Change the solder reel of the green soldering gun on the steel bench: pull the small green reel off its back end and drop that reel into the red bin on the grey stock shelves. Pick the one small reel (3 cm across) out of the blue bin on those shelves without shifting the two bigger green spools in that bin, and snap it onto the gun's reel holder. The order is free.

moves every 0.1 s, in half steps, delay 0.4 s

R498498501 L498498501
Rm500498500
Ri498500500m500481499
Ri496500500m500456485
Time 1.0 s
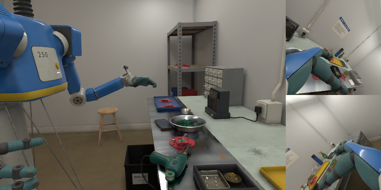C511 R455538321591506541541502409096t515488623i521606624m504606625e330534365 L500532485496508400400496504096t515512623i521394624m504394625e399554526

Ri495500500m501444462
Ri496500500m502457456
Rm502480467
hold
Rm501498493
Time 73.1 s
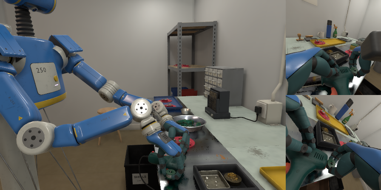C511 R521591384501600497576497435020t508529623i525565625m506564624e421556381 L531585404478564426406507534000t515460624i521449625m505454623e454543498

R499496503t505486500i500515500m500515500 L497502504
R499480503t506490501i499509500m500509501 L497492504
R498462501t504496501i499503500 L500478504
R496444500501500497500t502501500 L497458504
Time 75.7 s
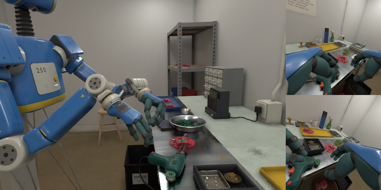C511 R499563387533594510559488420047t515516624i524578625m506578625e401567380 L508556408479564426406507533000t515459624i521449625m504451625e450548520

hold
hold
hold
hold
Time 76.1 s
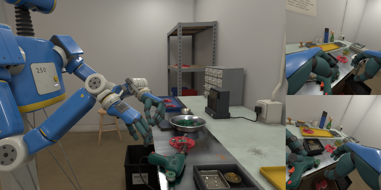C511 R499563387533594510559488420047t515516624i524578625m506578625e401567380 L508556408479564426406507533000t515459624i521449625m504451625e450548520

hold
hold
hold
hold
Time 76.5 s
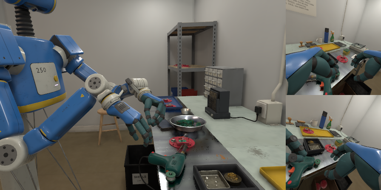C511 R499563387533594510559488420047t515516624i524578625m506578625e401567380 L508556409479564426406507533000t515459624i521449625m504451625e450548520

hold
hold
hold
Lt500498499
hold
hold
hold
hold
hold
hold
hold
hold
Lt501497499
done
